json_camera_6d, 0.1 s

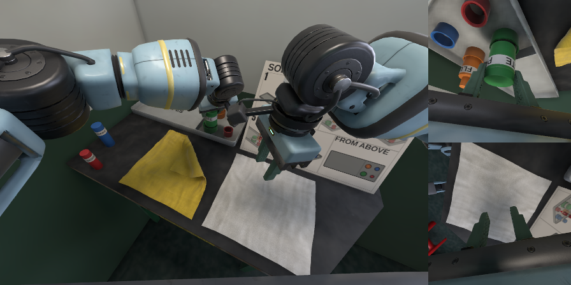R 110 50 336, -6 67 74, -18 -74 65, 36. L -11 -108 551, -18 17 97, -95 24 -22, 45. Base. Camera 432, 0 -66 -75
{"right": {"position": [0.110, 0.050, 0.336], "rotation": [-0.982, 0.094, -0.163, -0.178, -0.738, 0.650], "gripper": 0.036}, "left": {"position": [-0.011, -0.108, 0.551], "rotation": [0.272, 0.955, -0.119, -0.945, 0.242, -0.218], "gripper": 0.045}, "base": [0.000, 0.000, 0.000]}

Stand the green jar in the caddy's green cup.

{"right": {"position": [0.110, 0.050, 0.336], "rotation": [-0.982, 0.094, -0.163, -0.178, -0.738, 0.651], "gripper": 0.036}, "left": {"position": [-0.014, -0.101, 0.563], "rotation": [0.273, 0.955, -0.117, -0.945, 0.243, -0.218], "gripper": 0.037}, "base": [0.000, 0.000, 0.000]}
